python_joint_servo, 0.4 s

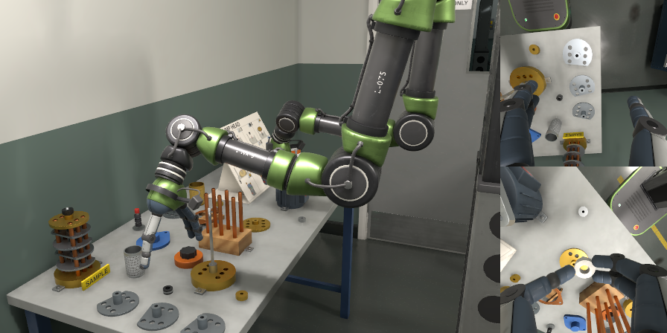R joints -3 -4 103 -27 -70 -134, 492 -244 155, 0 1 -100, -77 64 1, 21, tips 0 -19 129, 12 19 131, -12 18 131. L joints 6 6 100 -38 -92 -112, 507 335 202, 0 0 -100, 17 99 0, 126, tips 0 75 145, 12 -74 147, -12 -74 147. Torso joints 816. Base. Camera -22 1030 646, 42 -86 -30, -90 -43 -3
right.servo_j([-0.056, -0.066, 1.799, -0.478, -1.224, -2.340])
right.gripper.move(0.021)
right.move_thumb(0.000, -0.019, 0.129)
right.move_index(0.012, 0.019, 0.131)
right.move_middle(-0.012, 0.018, 0.131)
left.servo_j([0.106, 0.098, 1.749, -0.667, -1.606, -1.957])
left.gripper.move(0.126)
left.move_thumb(0.000, 0.075, 0.145)
left.move_index(0.012, -0.074, 0.147)
left.move_middle(-0.012, -0.074, 0.147)
torso.move(0.816)
base.move(0.000, 0.000, 0.000)

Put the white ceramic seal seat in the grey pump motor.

right.servo_j([0.186, 0.018, 1.892, -0.341, -1.310, -2.620])
right.gripper.move(0.006)
right.move_thumb(0.000, -0.016, 0.128)
right.move_index(0.012, 0.016, 0.129)
right.move_middle(-0.012, 0.015, 0.130)
